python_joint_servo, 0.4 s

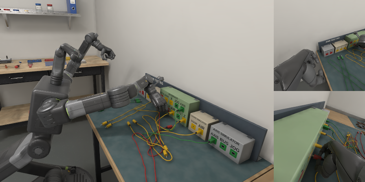R joints 121 12 -104 64 68 -98 135, 712 -148 29, 35 5 -94, 16 -99 0, 3, tips 17 32 108, 19 55 110, 7 45 63, -10 43 56, -22 42 50. L joints 147 73 -76 103 106 -94 58, 441 312 271, 8 -47 -88, -99 -17 0, 13, tips 17 -27 106, 17 -67 108, 6 -44 74, -10 -40 66, -21 -39 59. Torso joints 120. Base. Camera 258 -1035 531, 27 89 -35, 96 -28 2
right.servo_j([2.118, 0.217, -1.811, 1.113, 1.182, -1.718, 2.352])
right.gripper.move(0.003)
right.move_thumb(0.017, 0.032, 0.108)
right.move_index(0.019, 0.055, 0.110)
right.move_middle(0.007, 0.045, 0.063)
right.move_ring(-0.010, 0.043, 0.056)
right.move_little(-0.022, 0.042, 0.050)
left.servo_j([2.565, 1.274, -1.320, 1.803, 1.851, -1.638, 1.020])
left.gripper.move(0.013)
left.move_thumb(0.017, -0.027, 0.106)
left.move_index(0.017, -0.067, 0.108)
left.move_middle(0.006, -0.044, 0.074)
left.move_ring(-0.010, -0.040, 0.066)
left.move_little(-0.021, -0.039, 0.059)
torso.move(0.120)
base.move(0.000, 0.000, 0.000)

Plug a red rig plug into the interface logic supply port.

right.servo_j([2.110, 0.193, -1.811, 1.061, 1.177, -1.707, 2.325])
right.gripper.move(0.000)
right.move_thumb(0.019, 0.048, 0.097)
right.move_index(0.023, 0.035, 0.096)
right.move_ring(-0.011, 0.044, 0.055)
left.servo_j([2.563, 1.273, -1.321, 1.802, 1.851, -1.636, 1.019])
left.move_thumb(0.017, -0.026, 0.106)
left.move_little(-0.022, -0.039, 0.059)
